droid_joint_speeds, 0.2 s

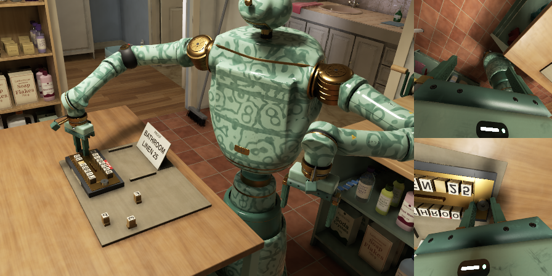R joints 54 76 -65 84 108 -86 32, 415 -535 50, 0 0 -100, -1 -100 0, 32. L joints 77 70 -70 121 123 -116 89, 396 322 182, 0 0 -100, 0 -100 0, 110. Torso joints 349. Base. Camera 1166 506 799, -73 -47 -49, -56 83 4

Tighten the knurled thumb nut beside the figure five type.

[-0.12, 0.00, 0.15, 0.01, 0.00, -0.05, -2.21, 0.71, 0.00, 0.00, 0.00, 0.00, 0.00, 0.00, 0.00, 0.00, 0.000, 0.000, 0.000, 0.00]
